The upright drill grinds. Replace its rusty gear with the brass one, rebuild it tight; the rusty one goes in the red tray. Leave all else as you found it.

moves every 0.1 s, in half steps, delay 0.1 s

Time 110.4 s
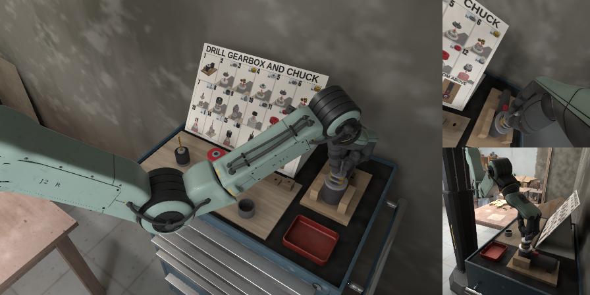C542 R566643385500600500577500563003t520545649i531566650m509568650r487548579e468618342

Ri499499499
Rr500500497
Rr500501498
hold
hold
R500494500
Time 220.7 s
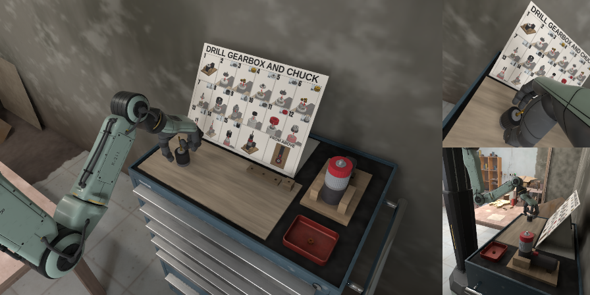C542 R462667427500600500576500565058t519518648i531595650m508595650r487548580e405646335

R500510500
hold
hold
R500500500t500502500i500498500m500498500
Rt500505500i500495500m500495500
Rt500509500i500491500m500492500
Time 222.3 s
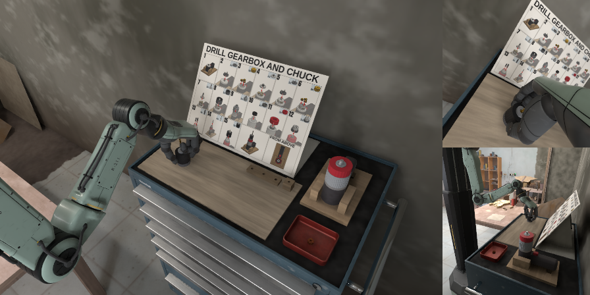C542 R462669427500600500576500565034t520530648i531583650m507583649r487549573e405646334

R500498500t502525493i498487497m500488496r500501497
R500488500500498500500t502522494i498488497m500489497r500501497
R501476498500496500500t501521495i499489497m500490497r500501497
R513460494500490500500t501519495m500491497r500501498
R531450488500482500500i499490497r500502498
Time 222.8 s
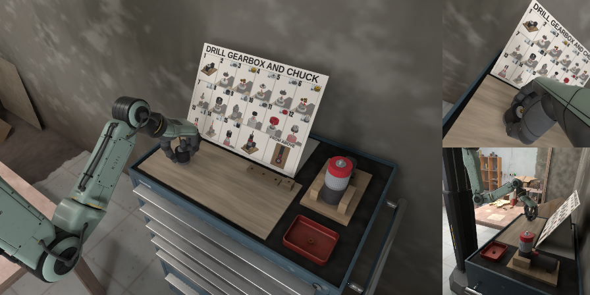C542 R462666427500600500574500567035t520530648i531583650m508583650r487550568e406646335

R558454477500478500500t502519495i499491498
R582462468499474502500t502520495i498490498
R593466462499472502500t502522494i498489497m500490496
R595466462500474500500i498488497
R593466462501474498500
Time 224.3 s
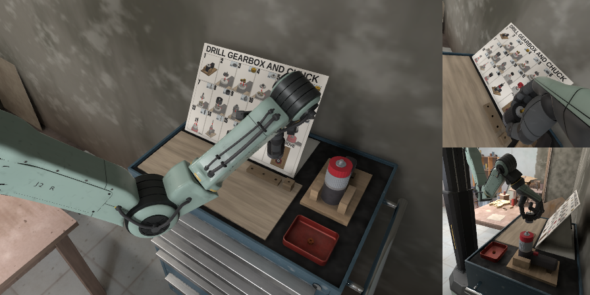C542 R534637399500600500508500600034t520530648i531583650m509583649r487552567e467618344

R581470467501476498500t502523493i498488497m499489496
R574472470501480498500
R562474474501482498500
R558476477499484497500
R552478480499486497500t502524493
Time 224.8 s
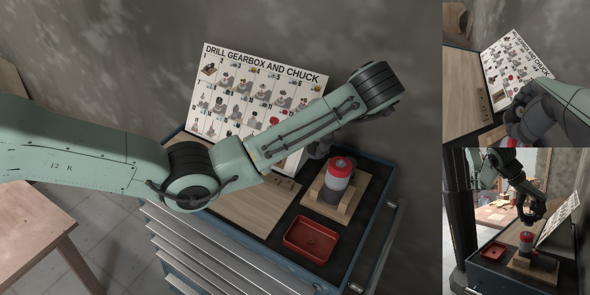C542 R554630390499600500487500599034t520530648i531583650m508583649r487552567e485597342

R544482482498488499500
R537486485500490500500
R531490488501490498500
R520500491499492497500
R509506496499494497500
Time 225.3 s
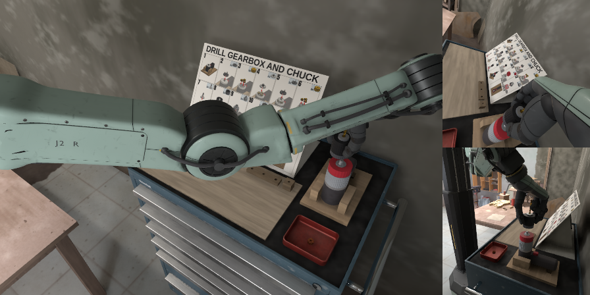C542 R565627386499600500475500597034t520530648i531583650m508583649r487552567e494578342

R503506499
hold
R500500500500500500500
hold
hold
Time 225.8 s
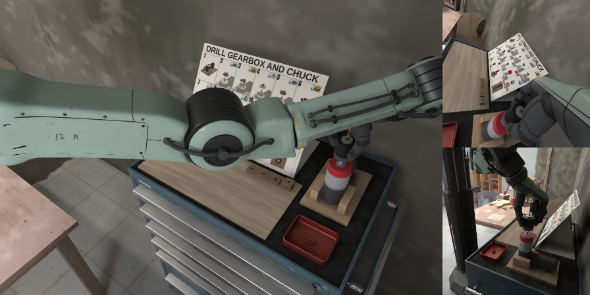C542 R566629386500600500473500596034t520530648i531583650m508583649r487552567e495576342

hold
hold
hold
R499500497
R499502497
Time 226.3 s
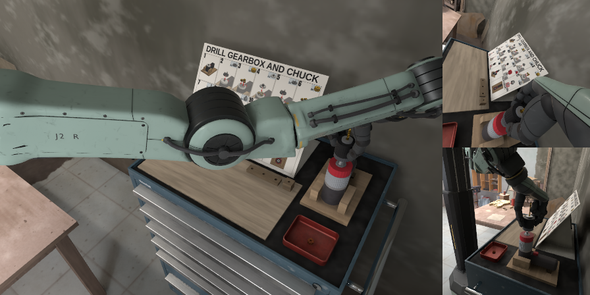C542 R566629386500600500473500596034t520530648i531583650m508583649r487552567e495576342

R499506497
R498508499
R498508499
R500506500
R500504500
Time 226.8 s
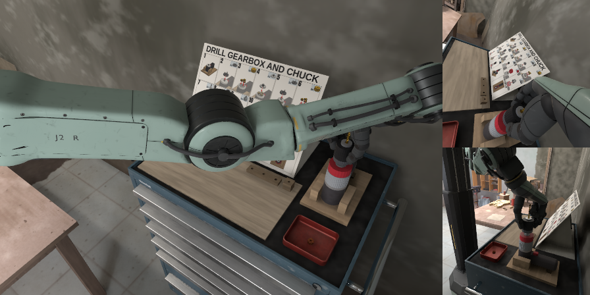C542 R566631385500600500473500596034t520530648i531583650m508583649r487552567e495577341

hold
R500500500
R499500502
R497500501500498500500
hold
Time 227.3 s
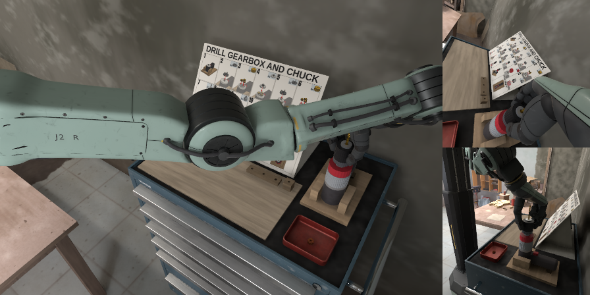C542 R566632386500600500473500596034t520530648i531583650m508583649r487552567e495576341

R498498499
R499498497
R501498498
R503498499
R502500501
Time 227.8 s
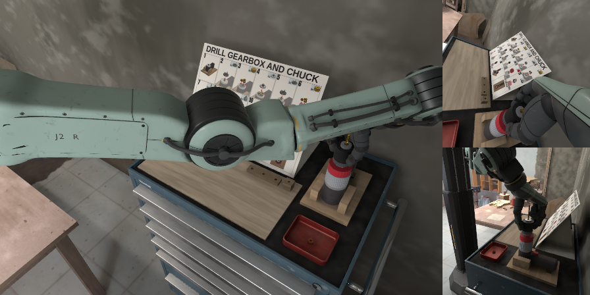C542 R566632385500600500473500596034t520530648i531583650m508583649r487552567e495575341

R501500503
R499498502
R500498500
R500500500
hold
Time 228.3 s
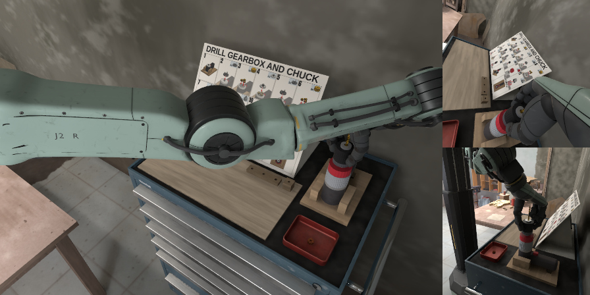C542 R566633385500600500473500596034t520530648i531583650m508583649r487552567e495575341

hold
hold
hold
hold
R499500502
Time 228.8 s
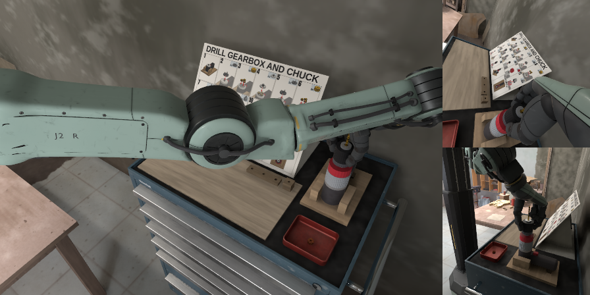C542 R566633385500600500473500596034t520530648i531583650m508583649r487552567e495575341

R499500502500502500500
R501500503500514500500
R499500502500524500500
R499500502500534500500t501525493i498487496m500489496
R501500503500542500500
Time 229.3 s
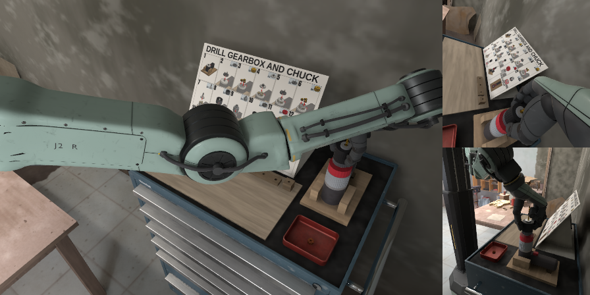C542 R566633385500600500489500599034t520530648i531583650m508583649r487552567e491587340

R499500502500544500500
R499500502500546500500
R501500503500556500500
R501500503500564500500t503527492i499487497m500488496
R501500503501570498500
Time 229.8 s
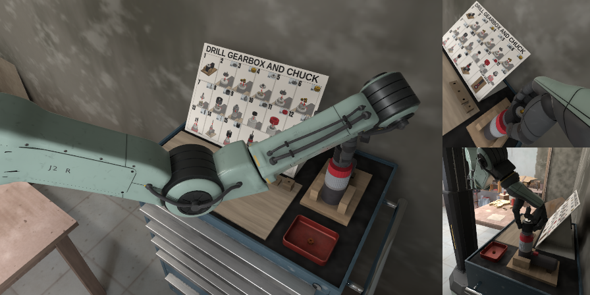C542 R566633386499600500539500592034t519529648i530583649m508583649r487552567e480605340

R501500503498574499500
R501500503498578499500m499488496
R502500501498578499500t503526493
R500500500498578499500t503525493i498488497m499489496
R502500501498580499500
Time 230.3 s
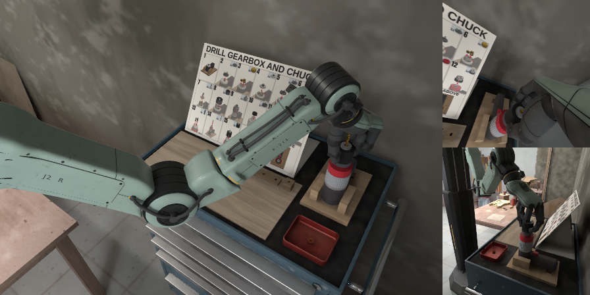C542 R566633386500600500591500542034t519529648i531583649m508583649r487552567e469617345

R502500501498580499500t503524493i498488497
R500500500498580499500t503524494m500490497
R500500500497580501500
R502500501497580501500
R500500500497580501500
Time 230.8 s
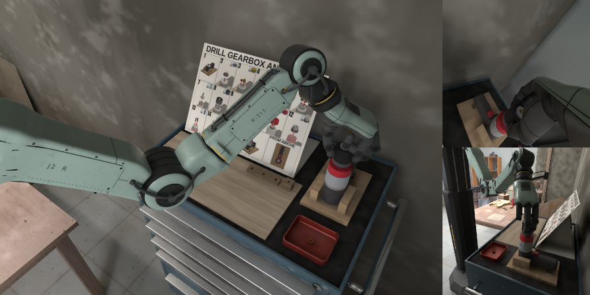C542 R566633386500600501595501468035t519529648i531583649m508583649r487552567e467614357

R500500500497578501500
R500500500497574501500
R501500498497570501500
R499500497497562501500t503522494i498489498
R498500499498552499500
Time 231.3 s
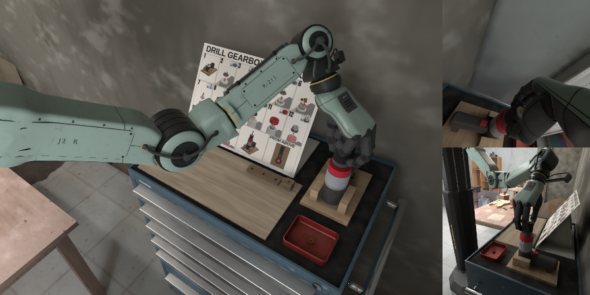C542 R566633386500600500553500415035t520529648i531583650m509583649r487552567e474598367

R501500498500546500500
R501502498501544503500t502517496i499492498m499493498
R501502498499538502500t500506499i500497499m500498499
R498502499500532500500t500499500i500501500m500501500
R498500499500520500500
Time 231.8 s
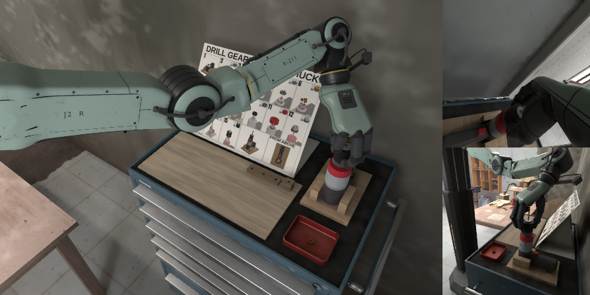C542 R566633386500600500516500401037t520528648i531584650m508584649r487552567e482579372

Ri500501500m500501500
R500500500500498500500t501500500i500501500m500501500
R500500500500496500500t500498500i500503500m500503500
R500500500500486500500t500496500i500504500m500504500
R500500500500474500500m500503500
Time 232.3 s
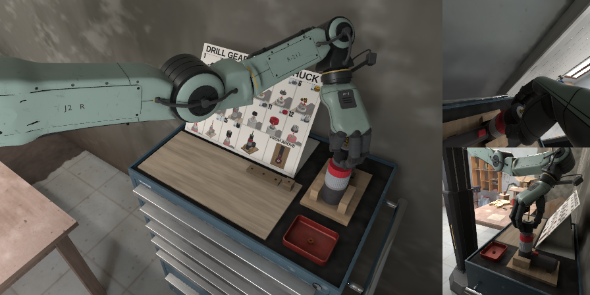C542 R566633386500600500518500402043t520525649i531587650m508587649r487552567e482580372

R500502500500464500500r500499503
R500500500500458500500i500501500m500501500r500497507
R498500499500454500500r500497508
R498500499500452500500r500498508
R500500500500444500500r500499506
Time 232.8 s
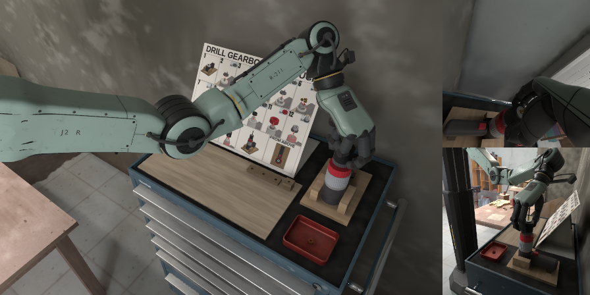C542 R566633386500600500555500417047t520523648i531589650m508589649r487549575e474599367

R500500500501434498500
R500502500501428498500r500500502
R498500499500422500500
R500500500500420500500
R500500500502420501500
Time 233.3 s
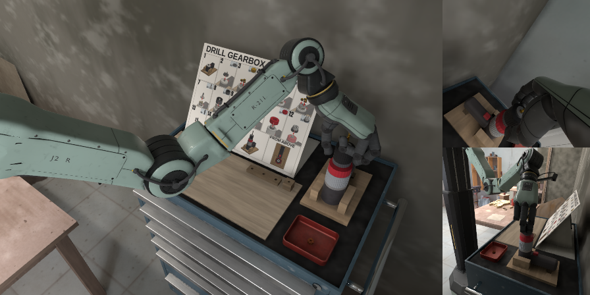C542 R566633386500600499596500473047t520523648i531589650m508589649r487549579e466614356

R501500498502422501500
R501500498503422499500
R500500500503422499500
R500502500502422501500
R502500501503422502500
